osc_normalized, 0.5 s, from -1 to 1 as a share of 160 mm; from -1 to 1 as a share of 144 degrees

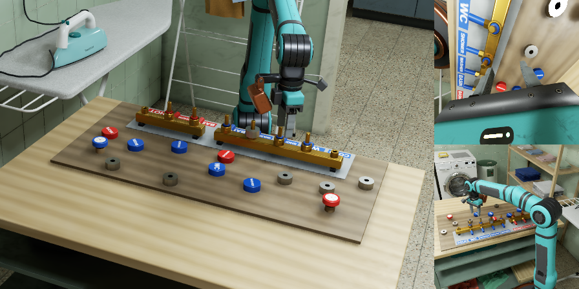R 591 354 136, 0 -1 -100, 73 68 -1, 56. Base. Camera 2171 1005 1004, -77 -42 -48, -50 86 6

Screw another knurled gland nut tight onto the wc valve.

[0.184, 0.646, -0.240, 0.001, 0.000, 0.401, -0.02, 0.000, 0.000, 0.000]
